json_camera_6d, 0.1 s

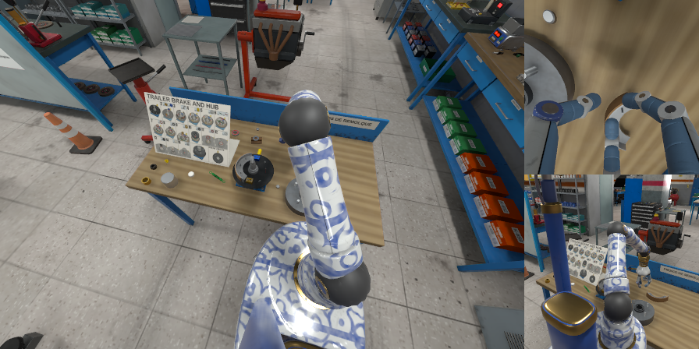R 175 -91 835, 2 52 85, 41 -78 47, 30, tips 0 -23 147, 20 11 146, -20 12 147. Base. Head 14 59. Camera 1598, 0 -52 -85
{"arm": {"position": [0.175, -0.091, 0.835], "rotation": [-0.912, -0.340, 0.231, 0.410, -0.784, 0.466], "gripper": 0.030, "thumb": [0.000, -0.023, 0.147], "index": [0.020, 0.011, 0.146], "middle": [-0.020, 0.012, 0.147]}, "base": [0.000, 0.000, 0.000], "head": [0.248, 1.023]}

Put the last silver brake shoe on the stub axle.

{"arm": {"position": [0.214, -0.083, 0.848], "rotation": [-0.967, -0.208, 0.148, 0.254, -0.831, 0.495], "gripper": 0.030, "thumb": [0.000, -0.024, 0.146], "index": [0.020, 0.012, 0.147], "middle": [-0.020, 0.012, 0.146]}, "base": [0.000, 0.000, 0.000], "head": [0.248, 1.023]}
